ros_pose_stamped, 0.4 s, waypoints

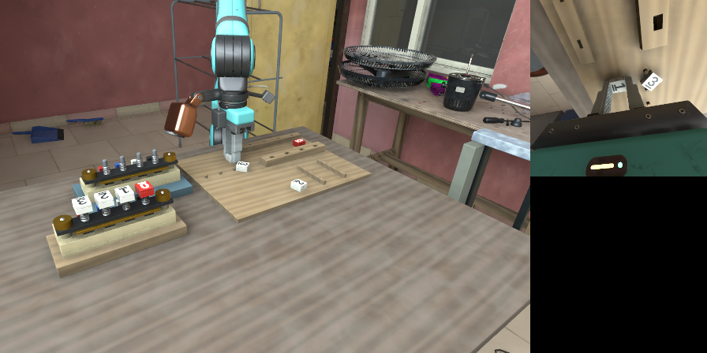R 447 -381 24, 0 0 -100, 97 -26 0, 25. Camera 1017 -971 402, -55 69 -47, 77 64 5
pose: {position: {x: 0.4471, y: -0.3810, z: 0.0241}, orientation: {x: -0.794, y: -0.609, z: -0.001, w: 0.001}}
gripper: {position: 0.0251}

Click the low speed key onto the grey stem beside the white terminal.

pose: {position: {x: 0.4414, y: -0.4211, z: 0.0673}, orientation: {x: -0.794, y: -0.609, z: -0.001, w: 0.001}}
gripper: {position: 0.0005}
